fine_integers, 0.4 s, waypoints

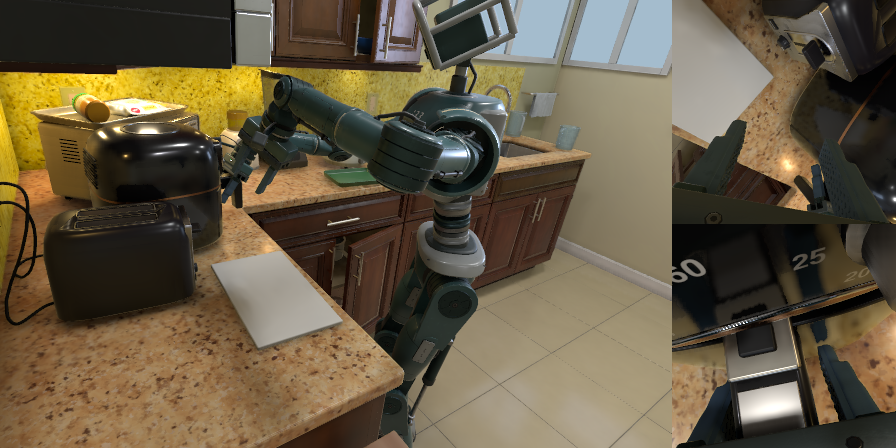R 649 -8 101, 42 38 -82, 68 -74 0, 54. L 471 261 262, 47 -14 -87, 82 -28 49, 60. Base. Camera 215 1058 549, 7 -90 -42, -99 -11 8
64924,-823,10116,-26193,-10166,-8117,5433,47131,26081,26242,21986,15766,4328,5999,0,0,0

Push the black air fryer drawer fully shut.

64896,-900,10094,-26216,-10147,-8144,1611,47124,26074,26242,21985,15777,4331,5999,-1,-1,0
